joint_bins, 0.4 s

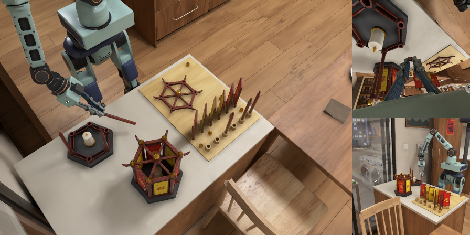R joints 73 41 17 121 42 37 35, 361 -225 144, 41 42 -81, -74 67 -3, 13. Torso joints 437. Base. Camera 1042 -461 1190, -37 37 -85, 66 75 4

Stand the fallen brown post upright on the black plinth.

63 95 86 110 76 132 207 14 128 128 128 128
